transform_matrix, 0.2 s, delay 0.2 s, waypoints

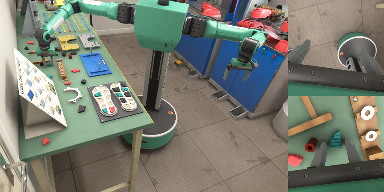R 400 -686 879, 0 0 -100, -50 87 1, 40. L 346 526 1054, 0 0 -100, 29 -96 0, 110. Base. Camera 1475 225 1700, -76 -15 -63, -27 96 9
right matrix: -0.866 -0.500 -0.004 0.400 -0.500 0.866 0.004 -0.686 0.001 0.005 -1.000 0.879; gripper: 0.040
left matrix: 0.956 0.294 -0.003 0.346 0.294 -0.956 0.002 0.526 -0.002 -0.003 -1.000 1.054; gripper: 0.110
base: 0.000 0.000 0.000

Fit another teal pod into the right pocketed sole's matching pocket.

right matrix: -0.866 -0.500 -0.003 0.400 -0.500 0.866 0.004 -0.686 0.000 0.005 -1.000 0.877; gripper: 0.013
left matrix: 0.956 0.294 -0.002 0.345 0.294 -0.956 0.001 0.526 -0.002 -0.001 -1.000 1.054
